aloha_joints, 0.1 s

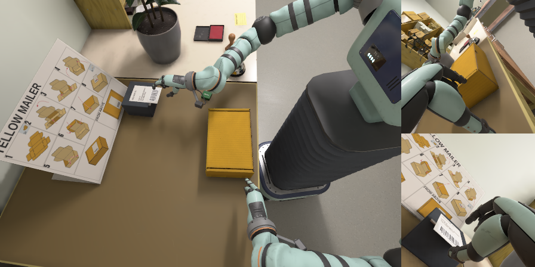R joints 55 26 -49 72 -1 -74 103, 699 -157 108, 64 -18 -75, 72 -21 66, 30, tips 13 10 105, 13 68 105, 5 37 63. L joints 30 49 -13 86 136 -101 -39, 457 250 80, 1 -31 -95, -3 95 -31, 60, tips 13 11 103, 13 -88 104, 5 -37 62. Torso joints 317. Base. Camera 568 319 680, 1 -44 -90, -99 12 -7
[0.525, 0.854, -0.232, 1.509, 2.376, -1.760, -0.677, 0.75, 0.013, 0.011, 0.103, 0.013, -0.088, 0.104, 0.005, -0.037, 0.062, 0.962, 0.452, -0.856, 1.257, -0.022, -1.283, 1.797, 0.37, 0.013, 0.010, 0.105, 0.013, 0.068, 0.105, 0.005, 0.037, 0.063, 0.317, 0.000, 0.000, 0.000]

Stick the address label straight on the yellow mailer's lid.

[0.524, 0.854, -0.232, 1.510, 2.377, -1.760, -0.677, 0.75, 0.013, 0.010, 0.103, 0.013, -0.090, 0.103, 0.005, -0.037, 0.063, 0.963, 0.453, -0.861, 1.251, -0.031, -1.271, 1.800, 0.37, 0.013, 0.009, 0.105, 0.013, 0.068, 0.105, 0.005, 0.037, 0.063, 0.317, 0.000, 0.000, 0.000]
